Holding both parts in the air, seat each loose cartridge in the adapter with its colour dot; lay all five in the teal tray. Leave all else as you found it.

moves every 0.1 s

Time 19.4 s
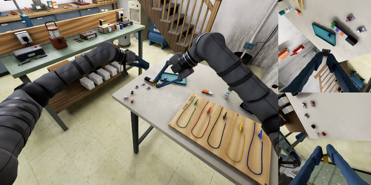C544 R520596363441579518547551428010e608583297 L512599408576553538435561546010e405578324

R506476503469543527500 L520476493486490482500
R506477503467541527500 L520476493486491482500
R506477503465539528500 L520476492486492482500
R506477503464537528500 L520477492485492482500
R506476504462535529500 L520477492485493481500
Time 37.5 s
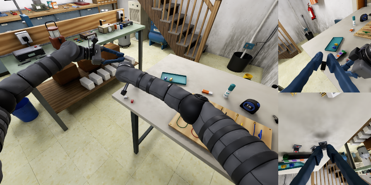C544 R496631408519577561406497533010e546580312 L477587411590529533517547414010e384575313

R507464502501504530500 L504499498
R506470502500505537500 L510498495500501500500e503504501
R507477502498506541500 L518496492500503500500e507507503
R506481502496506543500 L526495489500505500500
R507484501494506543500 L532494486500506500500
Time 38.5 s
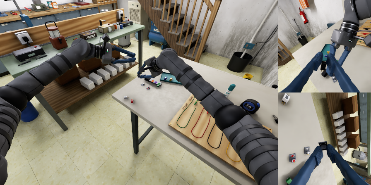C544 R500615408449569551456428554010e578590307 L495584403593529523507547412010e391576317

R508486499480502539500 L537495485500506500500
R509485499478501538500 L536495486500506500500
R509485498476499537500 L537497486500506500500
R510483497475497535500 L536500488500506500500
R512478495475496532500 L532507491
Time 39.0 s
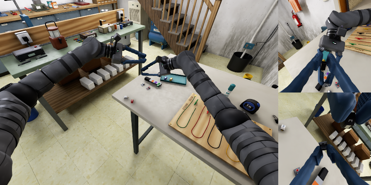C544 R504610408419548533492435576010e578592307 L509582397594529515500547412010e398576321

R515473492477495528500 L526512496500503499500
R515473490483496520500 L516514500
R512475489 L508513503
R507483491
R504490495 L500504502
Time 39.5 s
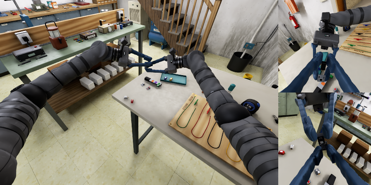C544 R509600405407532521503452588010e577588308 L515586397595528513498547412010e403579323

hold
hold
hold
hold
L500502501
L500504502499500500500
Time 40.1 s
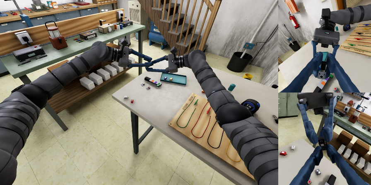C544 R509599404407531520503452588010e578588308 L515587397595528513498547412010e403580323

L500505503
L499505503
L498505503
L498505502
L498504502
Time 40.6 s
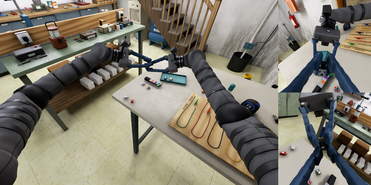C544 R509599404407531520503452588010e578588308 L515589398595529513498547412010e404580323

L498504502
L498504502
L498505503
L497505503
L497506503
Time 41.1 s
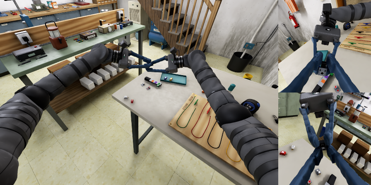C544 R509600404407532521503453588010e578588308 L515590399595528512498547412010e405581323

L497507503500500501500
L496508503
L496510503500500501500
L495511503
R501496499 L495511504
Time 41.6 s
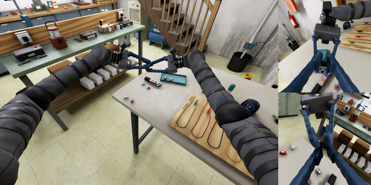C544 R509600404408532521503453588010e578588308 L514592400595528512497547412010e405582323

hold
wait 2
L497505502
L498503501
L499501501
L500499500
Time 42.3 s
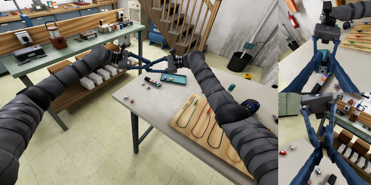C544 R509600404408532521503453588010e578588308 L514592400595528512497546411010e405582323

L501498500
L501497499
L501497499
hold
hold
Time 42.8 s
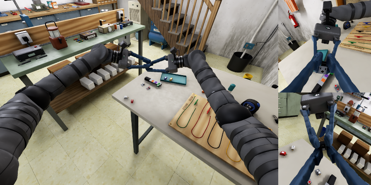C544 R509599404407531520503452588010e578588308 L514591399595529512497547412010e405581323

hold
L500500500500500500511
hold
hold
hold
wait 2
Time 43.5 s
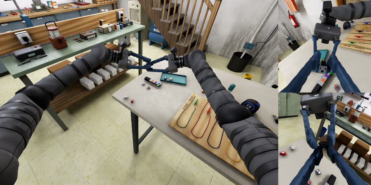C544 R509599404407531520503452588010e578588308 L514591399595529512497547412021e405581323

L500499500
L496494497
L490487494
R507503503503500497500 L486485492499499500500e482488495
R516506506508501494500 L485487493498498501500e482488495
R528512513516501486500 L487498498494495502500e484488496
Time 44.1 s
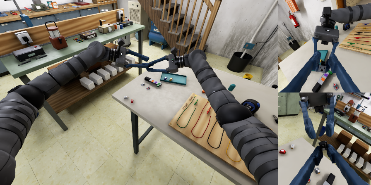C544 R511600405408533521502450587010e579588308 L511587398595529513498546411021e401579322

R538516519525502478500 L488510504489492504500
R544520523531501470500 L491523509485488505500
R547520526534500465500 L493531513484486506500
R546521526534497462500 L497536515484485506500
R545520526532496460500 L498538516485485505500
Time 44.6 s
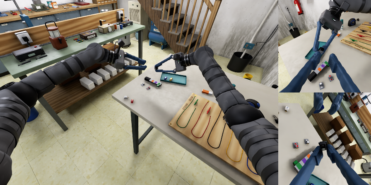C544 R527607413424552538479424562010e586587306 L508595401590538520509530405021e398575321

R545520526530494458500 L500539516485485505500
R544520526527493457500 L501539516486485504500
R544521526524491455500 L502539516487485504500
R544521525522490454500 L502539516488485504500
R544522525519489453500 L502539515488486503500
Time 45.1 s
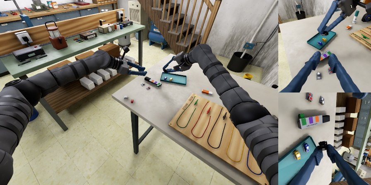C544 R544615423455571555431434529010e588584307 L508610407583547529527513404021e401574323

R543522524516488453500 L502539515489486503500
R541524524512487453500e487484509 L502539514490487502500
R539526523509488454500 L502538513492488502500
R533525519506490461500 L502532509494491502500
R524524513503493471500 L501524506
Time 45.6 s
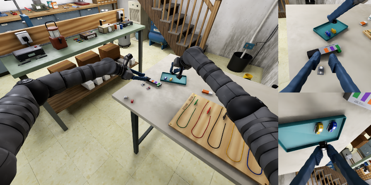C544 R559625432491577563402483507010e583580310 L509625412576554536542501409021e406576325

R515517508501496482500 L500515503498497501500
hold
L500504501
hold
R500501500
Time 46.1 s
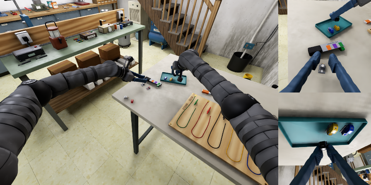C544 R563629434501577563400498503010e579579311 L509628413575555537544500410021e408577326

hold
hold
R500505501501499500500 L501505500500499500500
R499510502501498500500 L501511501
R499515502 L501516501
R499516501 L501518501
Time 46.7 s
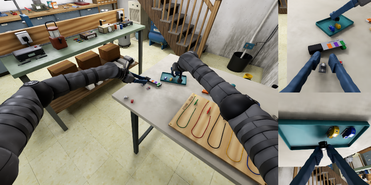C544 R563632435500577564400498502010e579579311 L509632413575555537545500411021e408578326

R500514500 L501515500
R501511500 L501512500
L500508500
R500503500500500500510 L500503500501499500479
R500502500500500500509 L500501500
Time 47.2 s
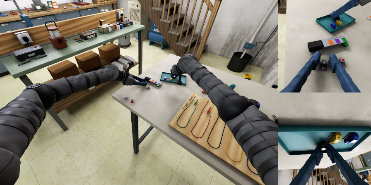C544 R563635435500577564400498502010e578581311 L509635413574555538545500411021e410581325

hold
hold
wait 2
R500500500
R500493500 L500496500
R499483499 L500490499
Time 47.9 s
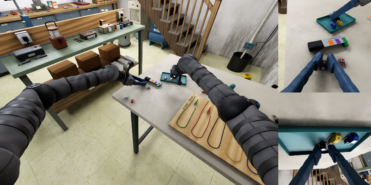C544 R563635435500577564400498502019e578581311 L509635413574555538545501411010e409581325

R492471488497494496500 L499484492500502500500
R482463473493487490500 L497480483499504500500e483484498
R472467458487477484500 L495482472499507500500
R465475448483468480500e515488499 L493486463499510500500
R463485444480461478500 L492492457499513500500
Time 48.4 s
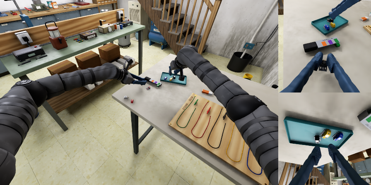C544 R556624425499583556402511482019e584579310 L508629406576555534541501409010e403576324

R464491443479457478500 L492495455499515500500
R464495443478455480500 L492498454500516500500
R464498444478453482500 L492499453500516500500
R464500444478452485500 L492501453500515500500
R464500445478452488500 L492504454499514499500
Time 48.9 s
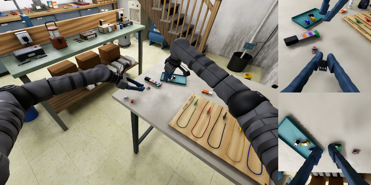C544 R542622403497595531434522428019e583575311 L505628389581555519522501403010e393578318

R465500447479452491500 L492509458499511499500
R466501450480453494500 L493514463499508499500
R472502458483460496500 L495517474
R479502468486469498500 L497517485500503500500
R487502480491481499500 L499514494
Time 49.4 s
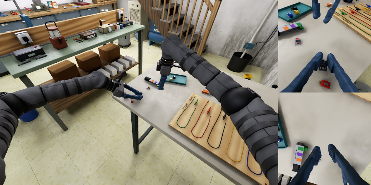C544 R530622385496600506486505401019e577574313 L503633376583555510512500401010e388581314

R493501489 L499510498
hold
R499500498499498500500 L500503500500500500511
hold
hold
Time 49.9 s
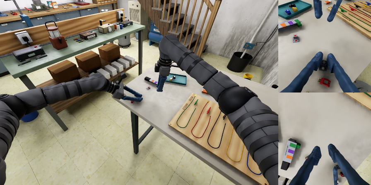C544 R529623382496600501495501400019e576573313 L502635375583555510511500401010e388583313

hold
hold
hold
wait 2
R491500498500499500500 L500489500
R481501495500497500500 L497478500
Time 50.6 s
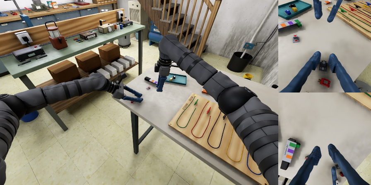C544 R528623382496600501495501400019e576573313 L502634375583555510511500401021e388582313

R463503490499494500500 L483464503500501499500
R449507486499491500500 L466460506500503498500
R439512483499489500500 L447472510500504496500e476490484
R439516483500489500500 L439490510500506495500
R452519487500491500500 L448507509
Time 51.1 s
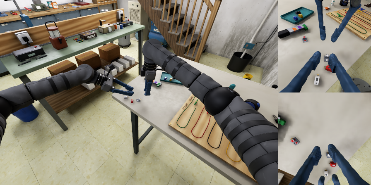C544 R508626377496600499507500400019e565575314 L487624378585552506507500400021e381578309

R468519491 L464515506500504497500
R483514495 L481514503
hold
hold
hold
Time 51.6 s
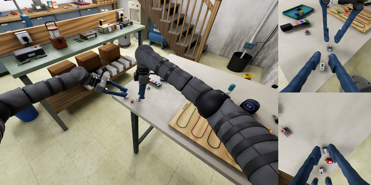C544 R502631375496600499511500401019e559577314 L480628379586550504505500400021e380580307

R500501500
hold
L500502500
R500506500 L499507501
R500512500500499500500 L499513501500501499500
R500518500 L499517501
R500518500 L500518501
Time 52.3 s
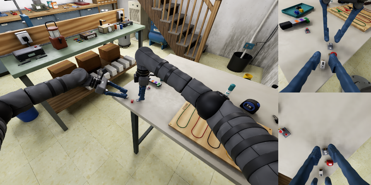C544 R502634375496600499511500401019e559579313 L480631379587550503504500400021e381582307

R500516500 L500515501e505513499
R500512500 L500512500e504512498
Le502509498
hold
hold
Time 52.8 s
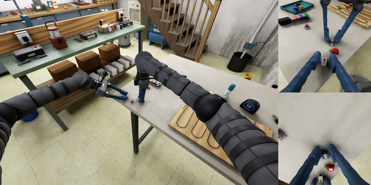C544 R502638375496600499511500401019e559581312 L480635379587550503504500400021e382586307

hold
hold
R500500500500500500481 L500500500500500500479
hold
hold
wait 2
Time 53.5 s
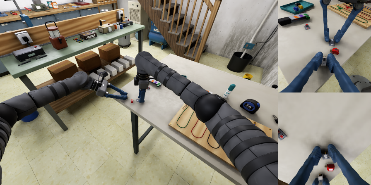C544 R502638375496600499511500401011e559582312 L480635379587550503504500400010e382586307

hold
hold
hold
R500496500 L500495500
R500489500 L500486500
R504476499501501501500 L504471498501501502500
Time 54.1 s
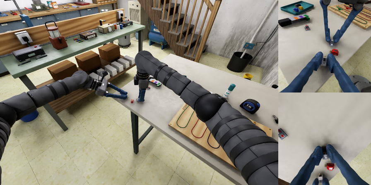C544 R502636375496600499512500401010e559581313 L480633379587550503504500400010e382586307

R511463497501502502500 L512454495501502504500
R522456493502504505500 L523444489503504507500
R533456490502507508500 L535441484504506511500
R542459487503510512500 L544445480505508514500
R547463484503512515500 L552450478505509516500
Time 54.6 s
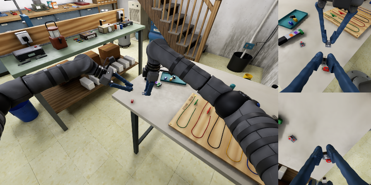C544 R512621372488599504503505400010e574577312 L491613375580560500497504400010e382574311

R547466482503513516500 L557458477504509516500
R544467481502512516500 L560466478504508514500
R530470484502510513500 L556477481503506510500
R512478490501507509500 L546489487
R498487495 L532497492
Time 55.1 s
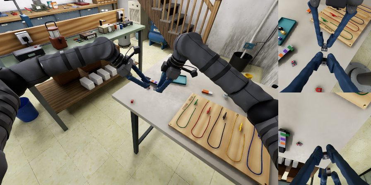C544 R524609366471595511488508401010e598578305 L512602367570571496487508401010e395562323

R494494499499501502500
hold
hold
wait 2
L502500500
L504500501
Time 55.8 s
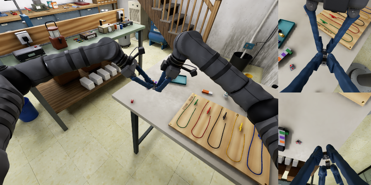C544 R523608366470595510488507401010e598577305 L515602367570571496487508401010e399562324

L506500502
L507500501
L506501500
L506502500
L505502500
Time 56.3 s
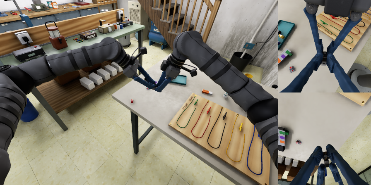C544 R523608366470595510488507401010e598577305 L517603367570571496487508401010e401562325

L504502500
L504501499
L505501499
L506501499
L507502499
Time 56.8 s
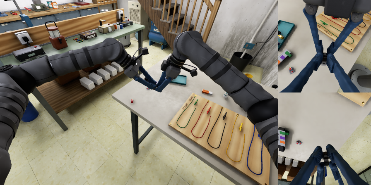C544 R524608366471595510488507401010e598577305 L519603367570571497487508401010e402562326

L507502499
L508502498
L510502498
L510502497
L509502497499500499500
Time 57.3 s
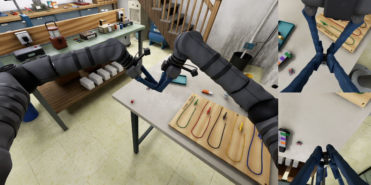C544 R524609366471595510488507401010e598577305 L520604367570572497487508401010e403562326

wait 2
L505501498
L502500498
L500500499
L498499499
L497499500
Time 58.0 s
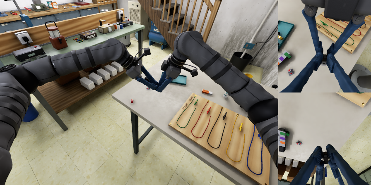C544 R524608366471595510488507401010e598577305 L520604367570571496488507401010e403562326

L497499500
hold
hold
hold
R500500500500500500511
hold
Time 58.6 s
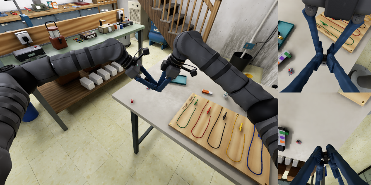C544 R523608366470595510488507401010e598577305 L519603367570571496487507401010e402562326

hold
hold
hold
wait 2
R506495499
R513489497 L500500500501501500500
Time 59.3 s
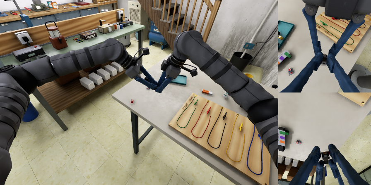C544 R524608366471595510488507401021e598577305 L519603367570571496487507401010e402562326

R516488497 L499499502505504500500
R514490497 L500498505512509500500
R512493497 L502499511524517500500
R513494497500500500500 L507501516535525501500
R515494496e510499495 L511503519543532502500
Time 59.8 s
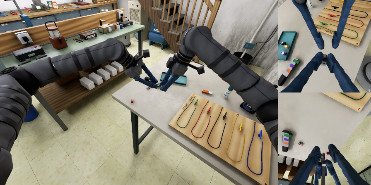C544 R529604365470595511488507401021e602575303 L520603370570572501469532410010e403564326

R516494495 L514504521547535503500
R517495495 L515505522548536504500
R517495494 L517505522549537506500
R517495495 L517506522549537507500
R517495495 L518506521550537509500
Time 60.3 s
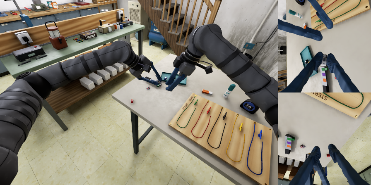C544 R536602363470595511488507401021e607574300 L526605378569571513434569470010e409570328

R517496494 L518507521549536511500e518510504
R517496494 L518507521549536512500
R518496494 L519507521549536514500
R517496495 L518508522549536515500
R517496494 L519508522548536517500
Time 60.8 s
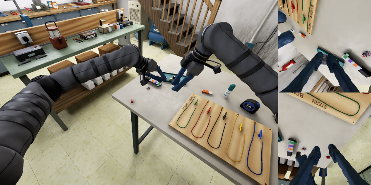C544 R542600361470595511488507401021e612573297 L533608387567570527428551547010e417574329

R517497494 L519507522548535519500
R518497494 L519507521547535520500
R518497494 L519508521547535522500
R517497494 L519508521546535523500
R517497494 L519509521546534525500
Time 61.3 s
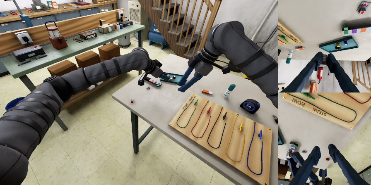C544 R549599358470595511488507401021e617572294 L541611395563567539457489590010e425576330

R517497494e510501491 L519509521546533526500
R517497494 L519509521545533528500
R517497494 L520509521544533529500e524491504
R518497494 L520508521544532531500e525489504
R518497494 L520509521543532532500e527488504
